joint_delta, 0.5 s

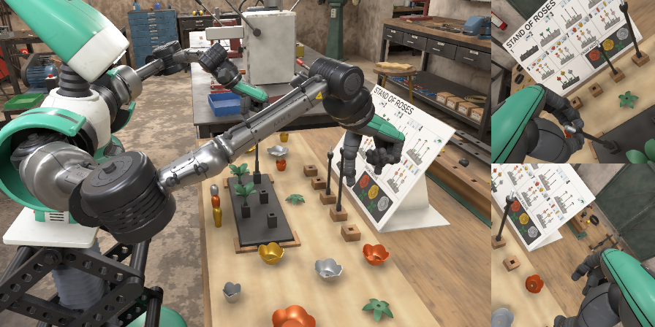R joints 113 55 -80 75 95 -73 -5, 638 -302 265, 1 0 -100, 90 44 1, 35, tips 15 12 125, 15 81 125, 6 43 74, -10 40 66, -22 39 59. L joints 118 52 -89 122 72 -85 72, 497 122 213, 1 0 -100, -100 -2 -1, 5, tips 15 -37 123, 23 -56 125, 6 -57 125, -10 -43 56, -22 -42 51. Torso joints 187. Base. Camera 360 -895 598, 9 89 -44, 99 -12 -4

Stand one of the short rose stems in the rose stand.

R500500500500500500500499t500500500i500500500m500500500l500500500 L488504493510484507509495t502486495i499509497m500506497r500500500l500500500 B500500500
